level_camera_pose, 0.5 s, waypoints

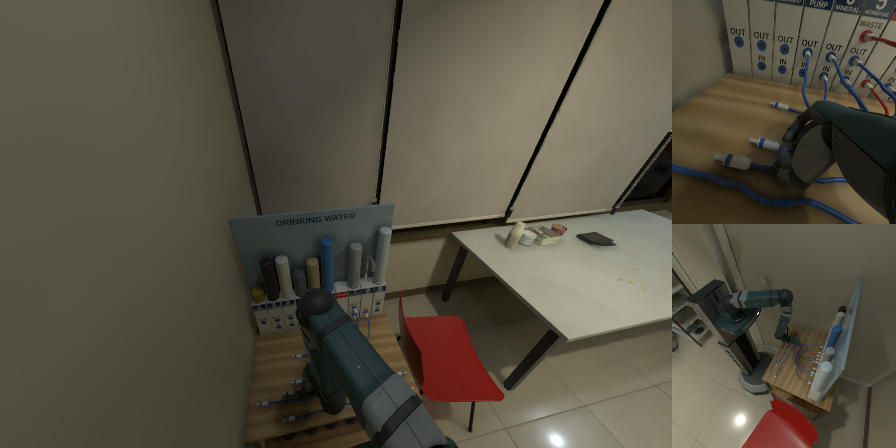R -129 978 401, -54 84 1, 3 1 100, 5, tips 16 34 105, 18 63 108, 6 43 74. Camera 1775, 0 54 84, 100 0 0
R468744350446584501503501600005t500500500i500500500m500500500

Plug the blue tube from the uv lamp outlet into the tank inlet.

R468745351446584502503500600000t502500502i501490500
